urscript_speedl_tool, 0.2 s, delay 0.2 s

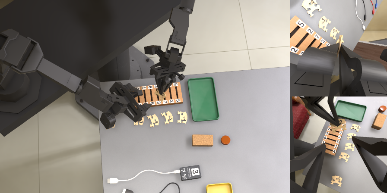R 8 1539 547, 57 75 33, 60 -10 -80, 58. L 70 1571 589, -25 75 -61, -68 -58 -44, 2. Camera 1688, 1 94 34, 100 -1 0

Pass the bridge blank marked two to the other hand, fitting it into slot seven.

speedl(in_tool([-0.009, -0.008, -0.040, 0.00, 0.00, 0.00]), a=5) # right
rq_move(33) # right
speedl(in_tool([-0.060, -0.065, -0.035, 0.54, -0.05, 1.04]), a=5) # left
rq_move(255) # left
